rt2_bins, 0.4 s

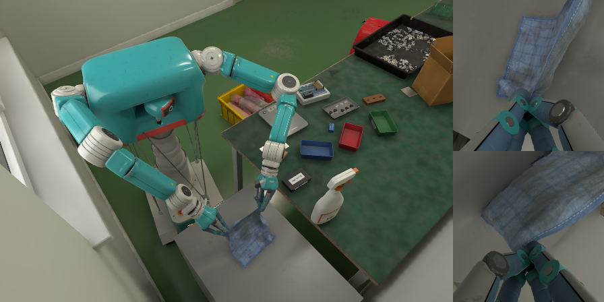R 606 68 775, 51 50 -70, 68 25 68, 0, tips 0 -2 123, 6 0 128, 0 4 127, -7 0 128. L 578 231 775, 48 -46 -75, -33 -88 33, 0, tips 0 4 124, 8 0 128, 0 -6 128, -5 0 127. Camera 1002 -49 1756, -58 22 -79, 41 91 -5

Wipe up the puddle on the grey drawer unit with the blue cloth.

0 114 126 118 127 127 128 255 128 128 128 128 128 128 128 128 128 128 128 128 113 125 117 130 121 128 255 128 128 128 128 128 128 128 128 128 128 128 128
